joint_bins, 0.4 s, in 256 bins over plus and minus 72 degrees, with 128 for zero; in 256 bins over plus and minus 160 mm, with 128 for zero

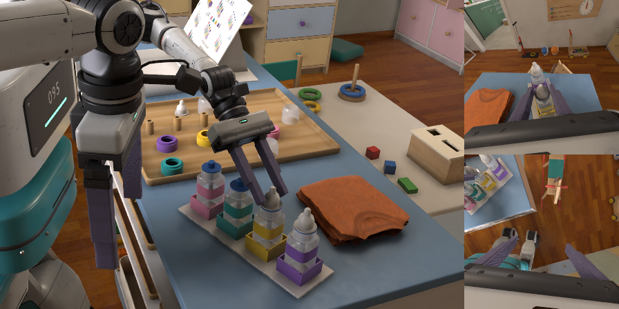R joints -12 134 45 123 -40 85 -127, 301 -219 323, 0 0 -100, 0 -100 0, 128. L joints 77 65 -89 119 -103 31 4, 507 122 143, 48 -63 -61, -79 -61 0, 44. Torso joints 298. Base. Camera 452 -757 760, -2 85 -52, 100 6 5

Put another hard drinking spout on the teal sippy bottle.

128 128 128 128 128 128 128 255 137 135 135 130 148 142 116 87 128 128 128 128
